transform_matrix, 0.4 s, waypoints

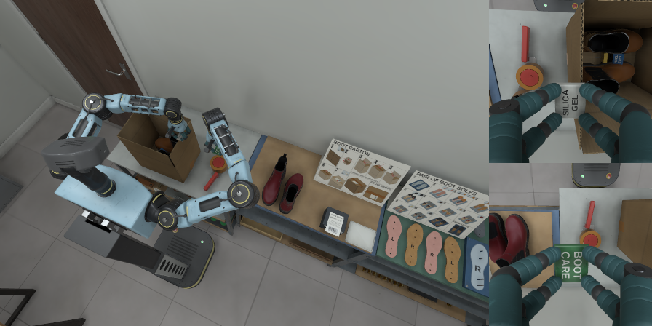R 425 -243 492, 0 1 -100, 0 100 1, 21, tips 18 -17 131, 19 20 131, -19 20 132, -19 -18 131. L 465 -3 401, 0 9 -100, 0 100 9, 18, tips 19 17 131, 19 -17 131, -19 -17 131, -19 17 131. Base. Camera -55 -574 1482, 41 18 -89, 39 -92 0
right matrix: -1.000 -0.001 0.000 0.425 -0.001 1.000 0.006 -0.243 0.000 0.006 -1.000 0.492; gripper: 0.021; thumb: 0.018 -0.017 0.131; index: 0.019 0.020 0.131; middle: -0.019 0.020 0.132; ring: -0.019 -0.018 0.131
left matrix: -1.000 0.004 -0.002 0.465 0.004 0.996 0.087 -0.003 0.002 0.087 -0.996 0.401; gripper: 0.018; thumb: 0.019 0.017 0.131; index: 0.019 -0.017 0.131; middle: -0.019 -0.017 0.131; ring: -0.019 0.017 0.131
base: 0.000 0.000 0.000

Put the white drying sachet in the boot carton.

right matrix: -1.000 -0.007 -0.001 0.426 -0.007 1.000 0.002 -0.242 0.001 0.002 -1.000 0.491; gripper: 0.006; thumb: 0.018 -0.009 0.128; index: 0.019 0.007 0.126; middle: -0.019 0.007 0.127; ring: -0.019 -0.007 0.126
left matrix: -1.000 0.003 -0.001 0.466 0.003 0.997 0.083 -0.003 0.002 0.083 -0.997 0.401; gripper: 0.004; thumb: 0.019 0.010 0.128; index: 0.019 -0.007 0.127; middle: -0.019 -0.008 0.127; ring: -0.019 0.007 0.127
base: 0.002 0.105 0.001
